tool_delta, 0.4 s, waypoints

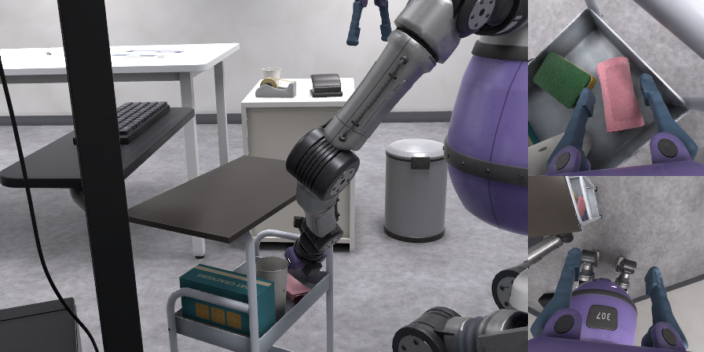R 240 131 1441, 0 100 0, 79 0 61, 100. L 39 670 1317, -32 79 53, 86 0 51, 72. Camera 1019, -1 30 95, 100 4 0

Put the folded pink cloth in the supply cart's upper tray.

R500500500 L464531361483505522500
